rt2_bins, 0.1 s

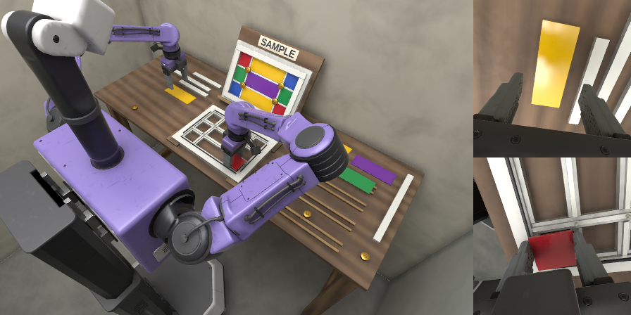R 401 -47 45, -6 9 -99, 100 2 -6, 54. L 543 396 73, 0 0 -100, 100 2 0, 73. Base. Camera -51 -449 819, 47 40 -79, 65 -76 0

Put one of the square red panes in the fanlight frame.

0 128 128 125 128 128 128 135 128 128 120 128 128 128 65 128 128 128
